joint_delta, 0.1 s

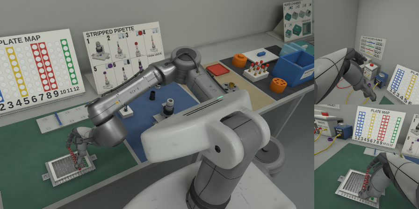R joints 94 28 -83 114 -132 70 -54, 496 144 61, 0 44 -90, 100 -1 -1, 52, tips 11 4 134, 16 98 135, 7 47 74, -11 45 66. L joints -12 105 58 133 -116 89 -62, 475 394 390, 77 -14 -62, -40 -86 -31, 104, tips 9 10 133, 25 -112 135, 6 -113 135, -11 -113 131. Torso joints 594. Base. Camera -60 221 765, 61 -45 -65, -51 -85 11

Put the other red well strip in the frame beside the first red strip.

R489492491502485502507485t500505500i500495500m500500500r500500500 L500500500500500500501500 B500500500
